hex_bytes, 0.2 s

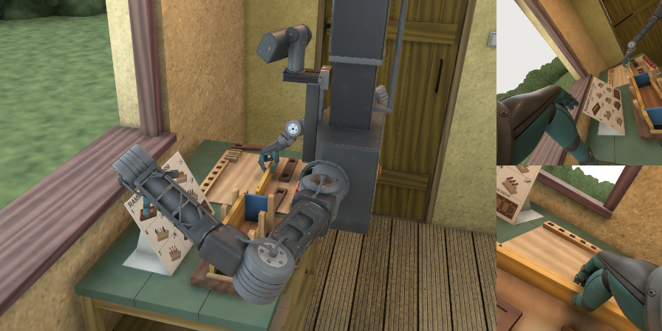R 92 1039 1955, -4 99 -13, -96 0 28, 10, tips 15 33 124, 24 57 126, 6 58 125, -10 41 59. L -260 671 1123, -6 97 25, 22 26 -94, 96, tips 15 12 123, 21 -106 124, 4 -106 125, -13 -107 122. Base. Camera 1104, 0 46 89, 100 0 0

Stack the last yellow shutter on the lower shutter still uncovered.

8197FB74080F8B9803FFF80080080080080080080080080080080D7E8800800800800800800000800800800800800800800800800800800800800800800
